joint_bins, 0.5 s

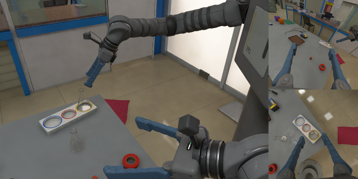R joints 64 31 -63 95 -164 96 16, 680 -126 163, 53 10 -84, 18 -98 0, 68. L joints -25 48 33 141 -130 55 -8, 467 339 285, 88 -37 -31, -36 -93 10, 124. Camera 426 659 644, 7 -83 -56, -100 -8 0

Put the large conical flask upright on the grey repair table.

137 118 97 93 149 83 148 140 128 128 128 128 128 128 128 255
